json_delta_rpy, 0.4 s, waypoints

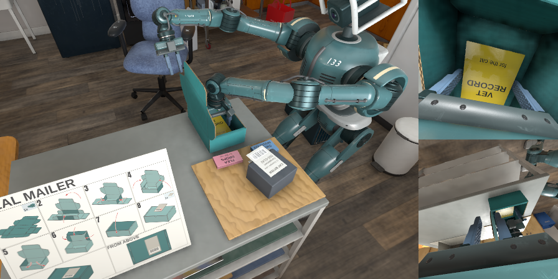R 602 -282 175, -3 49 -87, -100 1 4, 30. L 523 -65 16, 0 -1 -100, 100 -1 0, 110. Base. Camera 874 643 757, -29 -63 -72, -91 41 0

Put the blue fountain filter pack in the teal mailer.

{"right": {"rotation": {"roll": -0.1, "pitch": 0.0, "yaw": 0.1}}, "left": {"position": {"x": -5.7, "y": 7.7, "z": 79.8}, "rotation": {"roll": 0.0, "pitch": -0.1, "yaw": 0.1}}, "base": {"forward": 0.2, "left": 0.3, "turn_left": 0.0}}
